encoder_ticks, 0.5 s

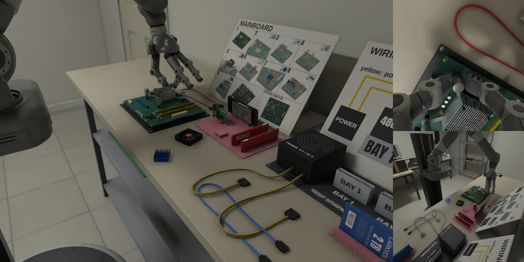R joints -39 38 -15 96 -15 54 72, 599 226 60, 9 -15 -98, 52 -84 17, 18, tips 0 -22 175, 30 111 167, 0 19 178, -30 104 173. Torso joints 700. Camera 143 -760 434, 44 76 -47, 86 -51 -2
1605,2479,1874,3141,1875,2661,2863,18,0,-22,175,30,111,167,0,19,178,-30,104,173,700

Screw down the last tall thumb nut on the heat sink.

1784,2417,2069,3233,1827,2508,2298,11,0,-20,176,30,124,157,0,15,178,-30,125,157,700
